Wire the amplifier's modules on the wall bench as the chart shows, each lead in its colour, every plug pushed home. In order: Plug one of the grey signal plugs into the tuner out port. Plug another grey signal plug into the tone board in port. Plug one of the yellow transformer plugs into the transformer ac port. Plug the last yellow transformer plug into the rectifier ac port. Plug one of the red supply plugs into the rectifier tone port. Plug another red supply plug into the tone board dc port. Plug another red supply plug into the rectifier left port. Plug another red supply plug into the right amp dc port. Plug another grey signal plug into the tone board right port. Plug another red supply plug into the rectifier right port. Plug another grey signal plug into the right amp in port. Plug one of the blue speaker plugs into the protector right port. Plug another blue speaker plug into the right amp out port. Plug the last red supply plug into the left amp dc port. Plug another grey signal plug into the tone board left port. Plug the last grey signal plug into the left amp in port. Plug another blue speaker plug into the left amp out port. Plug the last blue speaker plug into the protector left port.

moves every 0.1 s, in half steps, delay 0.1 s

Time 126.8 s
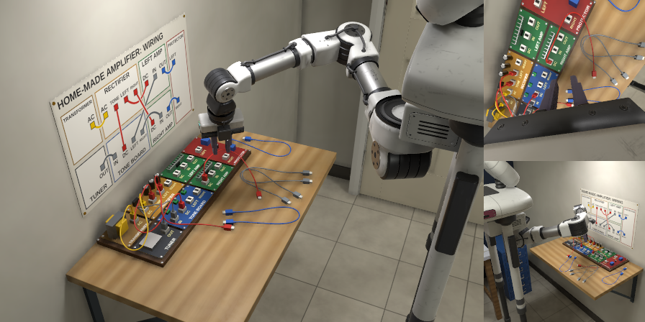C537 R483703532495598520596500528025e567637554

R557526513471446485500
R557528518472446482500
R556530520473448480500e532536507
R554532526475450474500e512516503
R556532529477450469500e496510502
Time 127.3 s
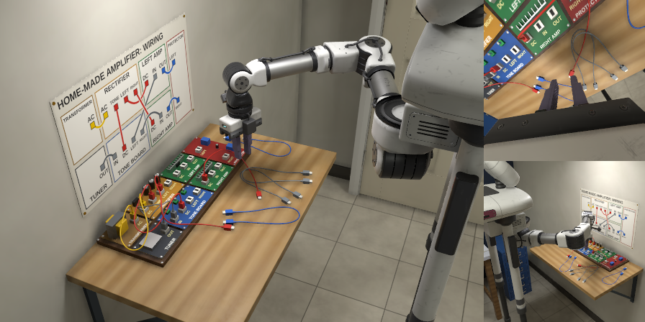C537 R497710536506600494572500569025e582648557

R555530534478452466500
R556532535479454465500e477516502
R558532539480456461500e461482496
R562532542482458457500e447452490
R566530546485462454500e439454487
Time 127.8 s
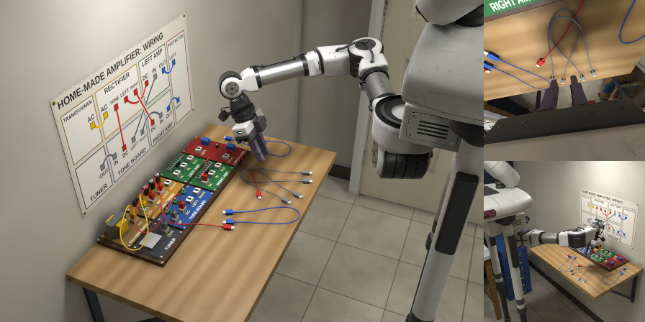C537 R512719545541590484538500593025e578649557

R572530546488466450500e439470487
R577532541490476450500e446500492
R573534532493484452500e451512494
R551534520495492465500e458516495
R527526510499496478500e469510495
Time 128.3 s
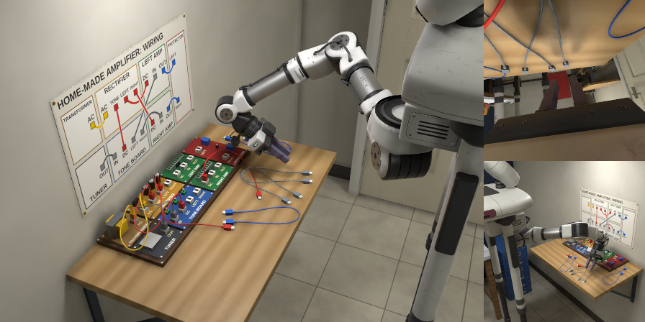C537 R531727555577563488516499599025e564644555

R510514502e483504497
R504506498501500497500
hold
hold
R508504498
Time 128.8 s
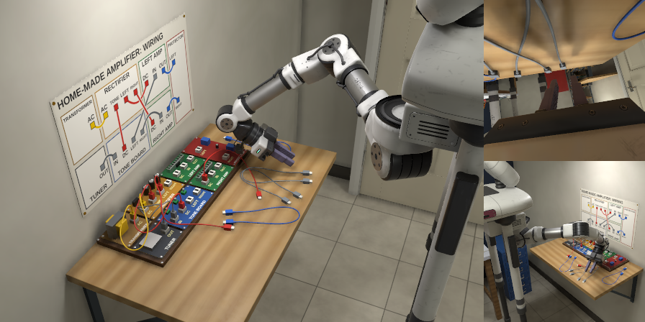C537 R533730555581557488515499599025e559646554

R521508497500498500500
R538518496498498501500
R548528493498498501500
R541534494
R526534494
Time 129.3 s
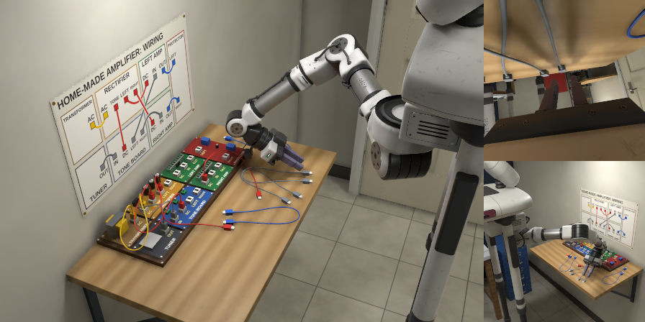C537 R541734554581558489514499599025e564646555

R513526499
R506518499e496506500
R502510499
hold
R500500500
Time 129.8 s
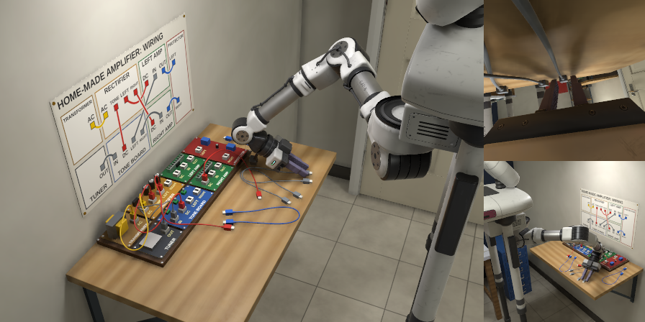C537 R543739554581558489514499599025e566649556

R500500500500498500475
hold
R500500500500500500500
hold
hold
hold
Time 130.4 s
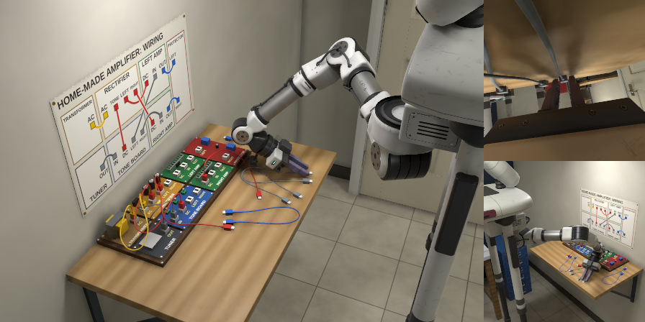C537 R543739554581558490513499599014e566649556

hold
hold
R499488498500502504500
R496476497501506511500
R487458495503516521500
R474448492507528530500
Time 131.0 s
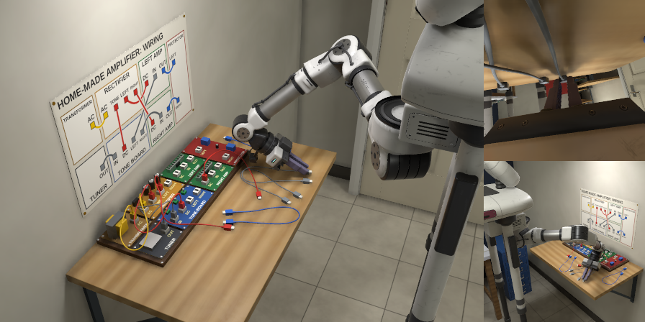C537 R543737553579560488515500599013e568647556

R456448487511538537500
R445456482512544539500e553454491
R434466478515546537500e550476494
R430472478519548535500e552496498
R429476476521548535500e547500498
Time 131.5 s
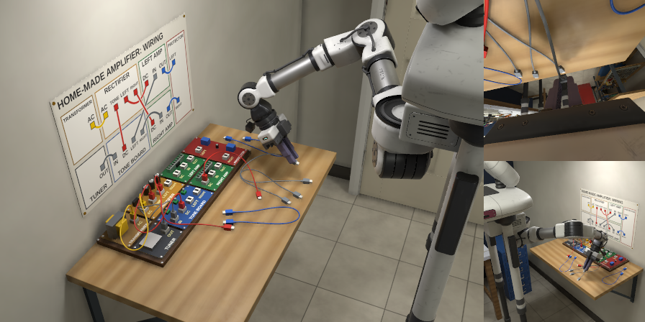C537 R532725550550583475546499589013e582636554

R427476477523548531500e539506499
R424476474524548528500e523498498
R422476475528550527500e513500499
R421474473531550523500e497494499
R421474473532548521500e483498501
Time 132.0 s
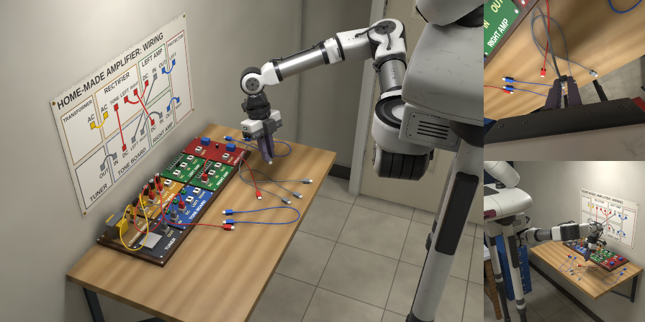C537 R512719544516597481579499561013e589636554

R419474474533548518500e463496502
R418474472534550515500e444502502
R417472473536550512500e421492497
R417472473537550509500e399494492
R417474473537550505500e381504487
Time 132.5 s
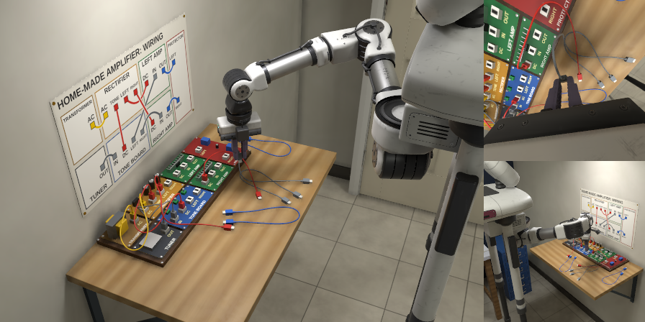C537 R491712537499600509598499521013e577635554

R417476473538550502500e367510476
R418484472537550498500e356500457
R421498473538548496500e355496440
R431530475536542492500e363508434
R444562480532536492500e378524433
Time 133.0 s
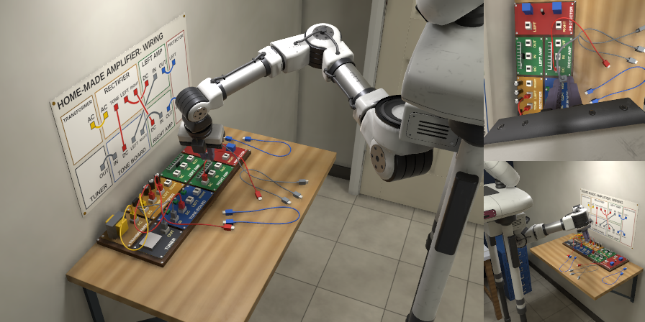C537 R470707530510591540597500476013e543635546

R464578490523526492500e409536448
R482578495515516495500e443542467
R496562500
R500540500504502498500
R500520500
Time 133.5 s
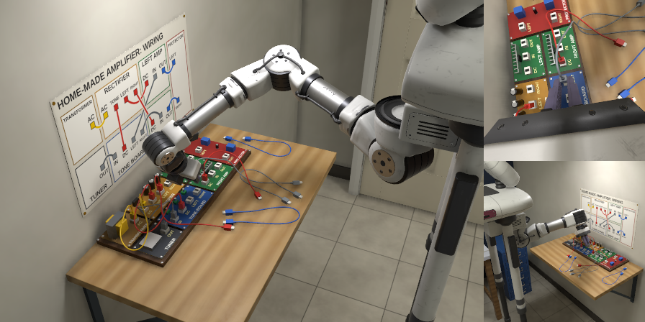C537 R461724527525581553590501457013e522644534

hold
hold
hold
R503506501
R503512501
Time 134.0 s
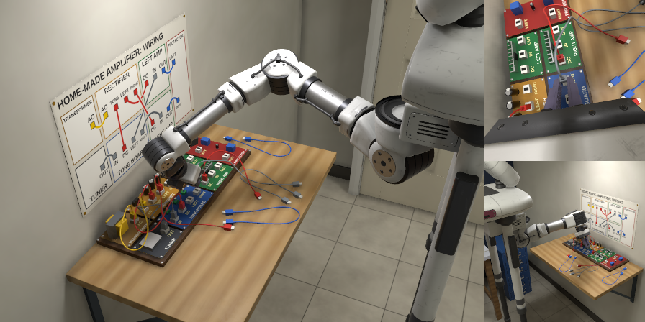C537 R461727527525581553590500456013e521646534

R501514502
R500512500
R500514500
R500514500
R500514500
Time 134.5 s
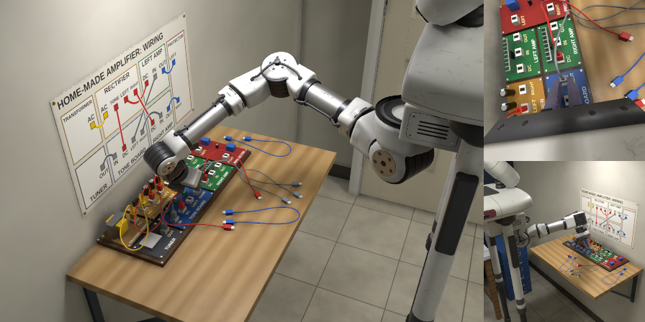C537 R462730527525581553590500456013e521648534

R500514500
hold
hold
hold
R500516500
R500522500
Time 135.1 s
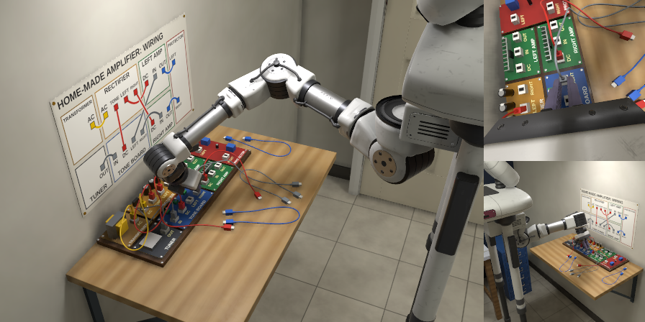C537 R461731527525580554590501456013e520649534

R500526500
R500522500
hold
hold
R501512502
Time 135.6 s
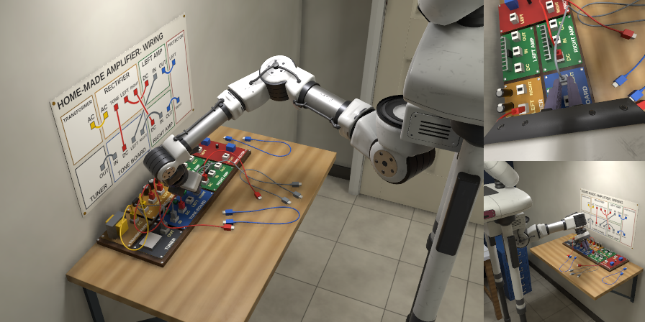C537 R461732527526580555590501456013e519650533

R501504502496498502512e506490504
R501502502
R500502500498500501500
hold
R500498500
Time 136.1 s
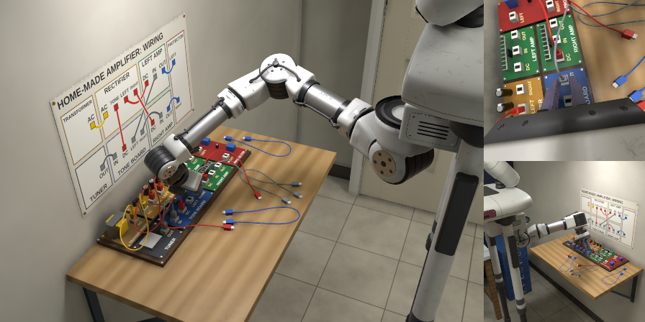C537 R462732527525581554590501457025e520649533

R498486496498500501500
R498468492496498502500
R496440486493496503500
R496416482487492506500e527452511
R499398478481486507500e543438517
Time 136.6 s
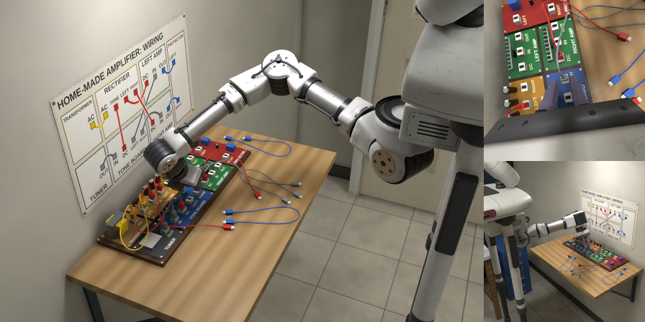C537 R461726525524582552591501458025e522646534

R506394480473478508500e561440527
R514414487465470510500e581458542
R525444497459464511500
R533480509455460508500
R539506517453460504500
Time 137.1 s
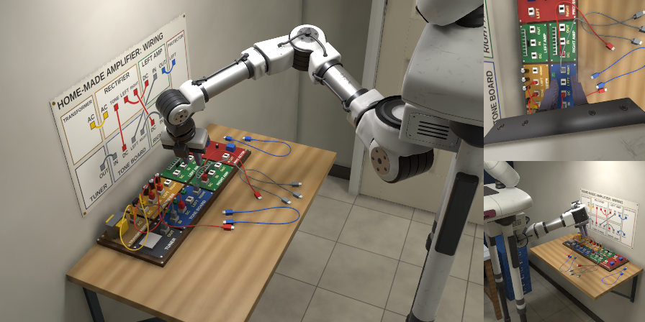C537 R463703521507595532598500479025e539634543

R543522522450462501500
R549526525449464500500
R553526528449466495500
R556524529449466491500e557566522
R558522530448470487500
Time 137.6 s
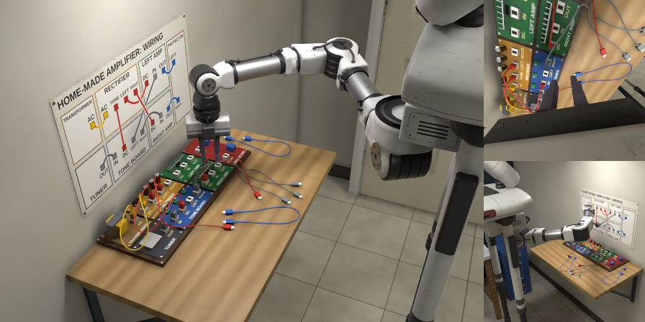C537 R475707527502599489599500513025e562650555

R561518531447472485500
R564514532446476483500
R564514534447478481500e507538501
R564528532448484478500e497522499
R558542526450488477500e486516498
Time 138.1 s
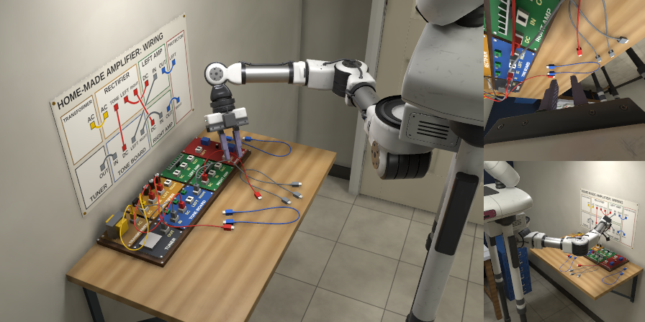C537 R491712535521582447593500536025e569664557

R544566515460492481500e482538495
R527580505474496488500e486554493
R512566497486500493500
R505546496493500494500
R502520499
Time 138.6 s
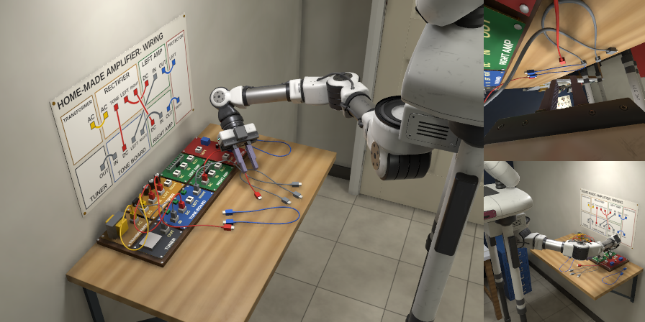C537 R501727538534558426591500541025e566674556

R502508499
hold
R500500500
R500500500
R503504492
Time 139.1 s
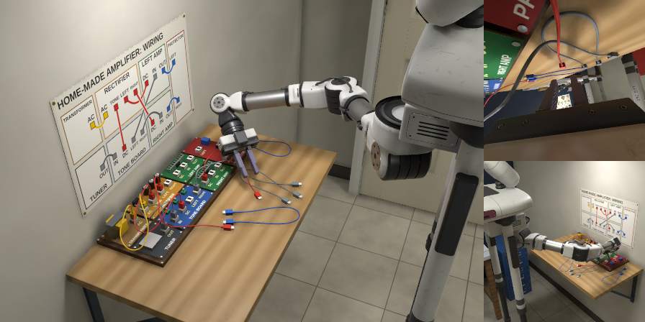C537 R501730538535557425591499542025e565676556

R509508481
R515518466501500502500
R520528458503502501500
R518534463
R512532474e511512499
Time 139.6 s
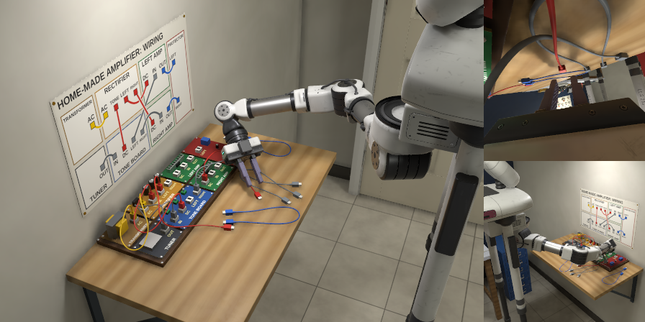C537 R505734531534558426591499541025e569678556

R505526487
R502518495
R502510499
hold
hold
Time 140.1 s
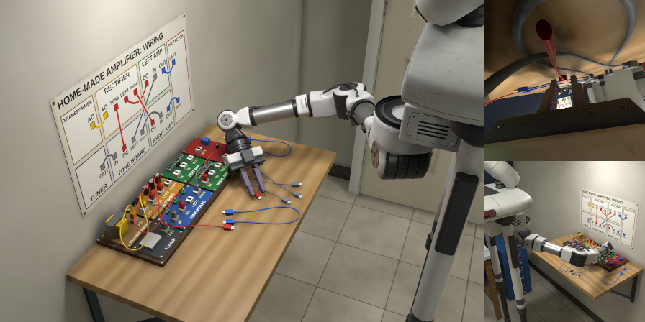C537 R506739528534558426591499541025e571681556

R500500500500500500475
hold
hold
hold
hold
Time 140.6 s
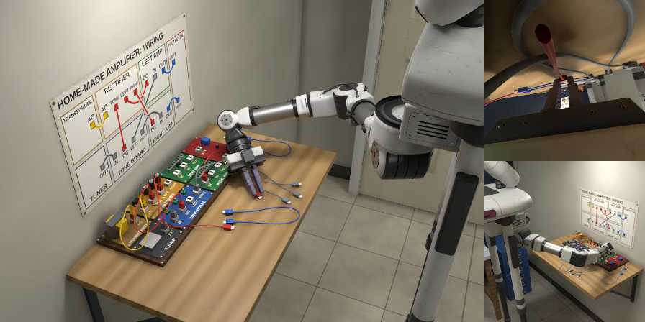C537 R506739528534558426591499541013e571681556

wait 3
R498492501506498504500
R498482501512496507500
R496468500524490513500
R492458502534484517500
R486450502542478524500
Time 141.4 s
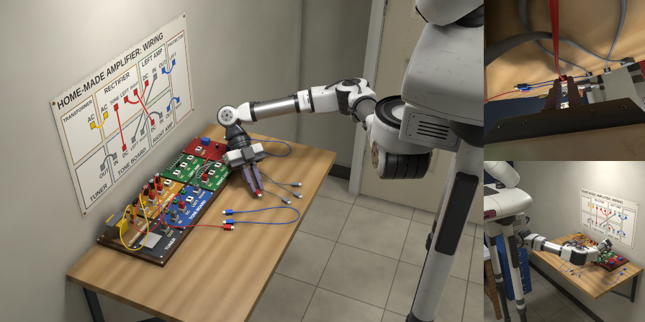C537 R506736528533566433590500544013e573676557

R482448504544474528500e507420506
R478452504543472531500e505424502
R471454505541470532500e506434499
R468456506538466535500e505448497
R466460507534464535500e507454497
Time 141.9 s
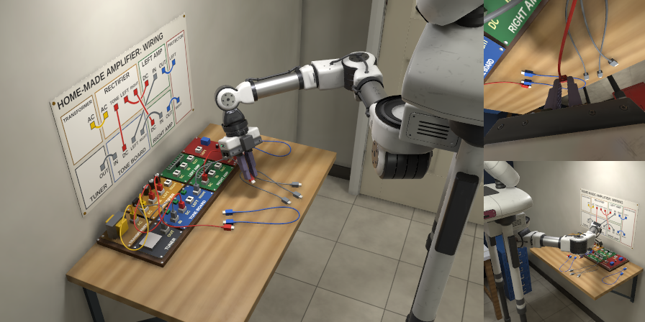C537 R500724529524592471577500563013e575658558

R463462506530462537500
R460462505529460537500
R459464506525458539500
R455466508520456539500
R451466509515454537500e529500500
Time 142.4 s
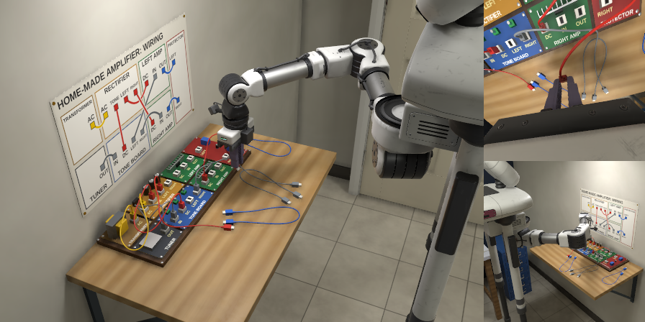C537 R491713531496600502550500586013e578649557

R449466509512452536500
R447468509509450533500
R444472508504448531500
R441476510500446529500
R439480511498444525500e497544504
